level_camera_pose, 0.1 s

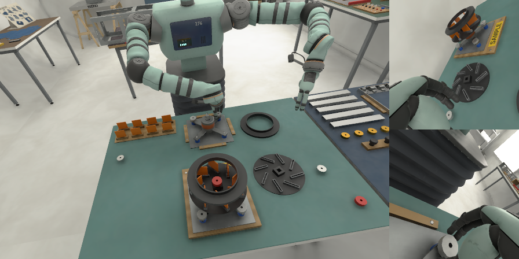R 48 601 756, 0 100 0, 38 0 92, 37, tips 13 15 105, 20 64 106, 5 64 106. L 341 472 618, 0 100 1, 39 0 92, 48, tips 12 -9 104, 20 -69 105, 5 -69 106. Base. Camera 644, -7 67 74, 99 10 0
R512650439500600500538500592037t500500500i500500500m500500500 L585618404500600501539500592048t500500500i500500500m500500500 B500500500

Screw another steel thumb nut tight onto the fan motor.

R512650439500600500494500600037 L586618405500600500539500592048
